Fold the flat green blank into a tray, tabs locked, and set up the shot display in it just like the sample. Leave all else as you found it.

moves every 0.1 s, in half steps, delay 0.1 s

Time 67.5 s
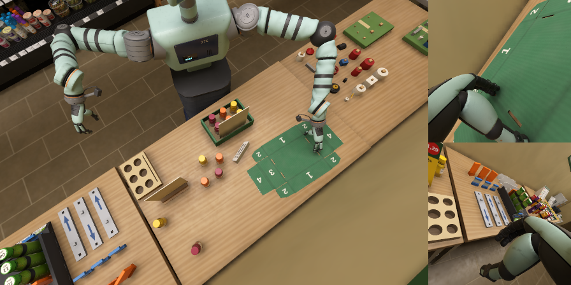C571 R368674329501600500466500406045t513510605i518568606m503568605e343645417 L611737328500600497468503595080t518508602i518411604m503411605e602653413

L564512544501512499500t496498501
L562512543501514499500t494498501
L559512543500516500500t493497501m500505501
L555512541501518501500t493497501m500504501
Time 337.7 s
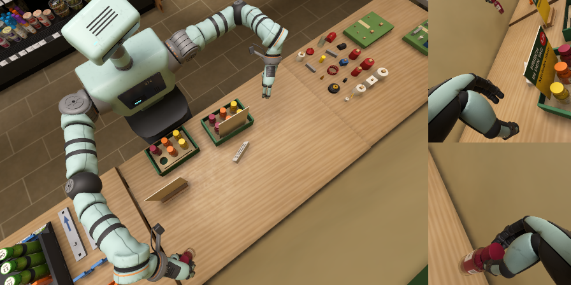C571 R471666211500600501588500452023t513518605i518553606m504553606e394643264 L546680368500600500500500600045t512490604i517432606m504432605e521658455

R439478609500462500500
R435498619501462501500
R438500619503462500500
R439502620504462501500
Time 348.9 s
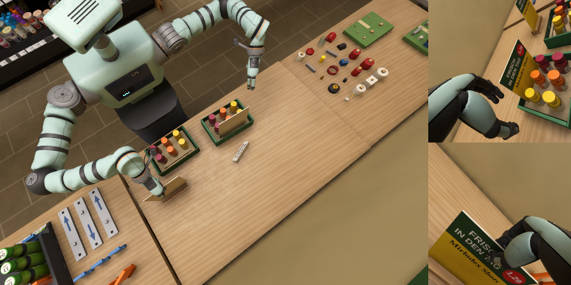C571 R442687266500600500556500417000t513531604i518542605m504544604e355650270 L531680379500600500500500600045t512490604i517432606m504432605e506658466

R499388541
R503426576500498500500
R507466609
R507486623t503514495i499493497
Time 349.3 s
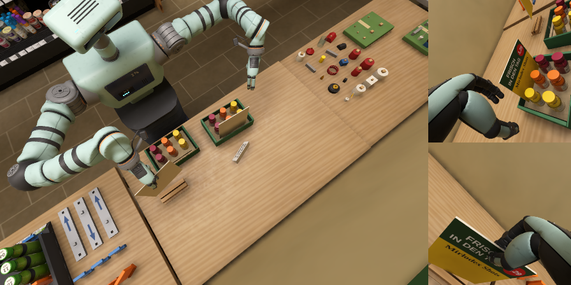C571 R442665276501600500557500418000t512531604i518540605m503544605e358634272 L531679379500600500500500600045t512490604i517432606m504432605e506658466

R507494623501498501500
R503498602
R501498572e538474518
R499498538e523492509
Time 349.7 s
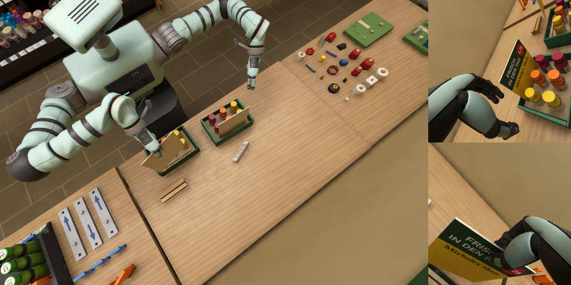C571 R444663301500600500558500418000t512531604i519540605m503544605e369623277 L531680379500600500500500600045t512490604i517432606m504432605e506658466

hold
hold
hold
Rt501501500m500496498
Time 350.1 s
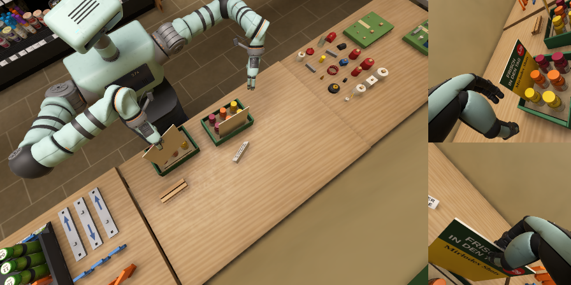C571 R445664306500600500558500418000t512531604i519540605m503544605e371621279 L531679379500600500500500600045t512490604i517432606m504432605e506658466

Ri499496498
Rt501502500
Rt501505499i499499500m500499499
hold
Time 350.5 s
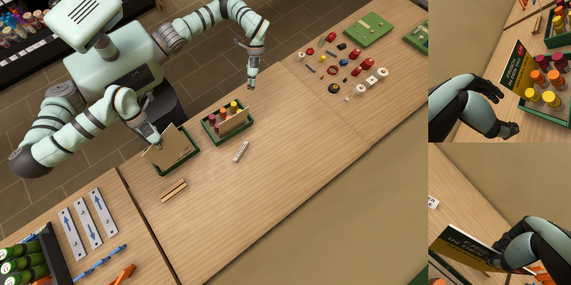C571 R445664306500600501558500418000t511527605i518537604m503542604e371621279 L531680379500600500500500600045t512490604i517432606m504432605e506658466

Ri500501500
hold
hold
hold
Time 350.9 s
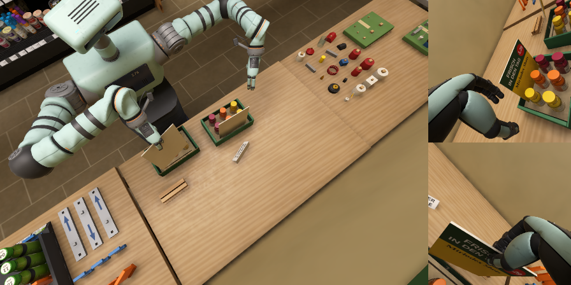C571 R445664306500600501558500418000t511527605i518538604m503543604e371621278 L531680379500600500500500600045t512490604i517432606m504432605e506658466

R500494503500506503500
R503494503501512504500
R506494503501518507500
R508494503501522510500
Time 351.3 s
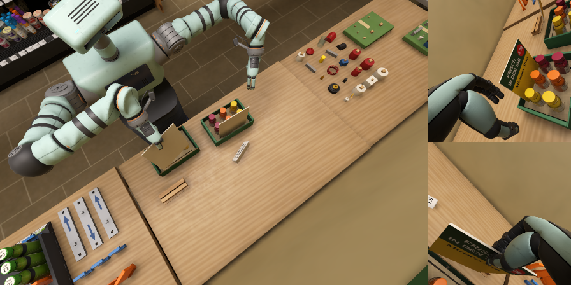C571 R445663306498600501554502416000t511527605i518538604m503543604e373619280 L531679379500600500500500600045t512490604i517432606m504432605e506658466

R510496504501524510500
R510502507500524511500
R514520511499520513500
R517542514496516513500
